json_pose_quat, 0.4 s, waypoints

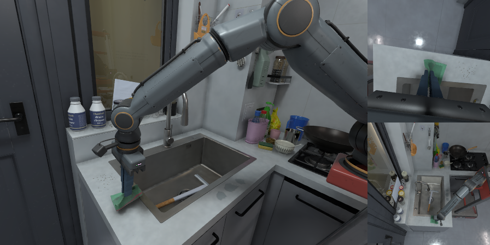R 557 481 303, 11 0 -99, 99 1 11, 6. Camera 104 686 720, 68 -66 -33, -68 -73 8
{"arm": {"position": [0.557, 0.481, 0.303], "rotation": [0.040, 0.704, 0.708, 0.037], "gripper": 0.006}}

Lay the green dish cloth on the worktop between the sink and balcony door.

{"arm": {"position": [0.496, 0.486, 0.260], "rotation": [0.039, 0.704, 0.708, 0.037], "gripper": 0.004}}
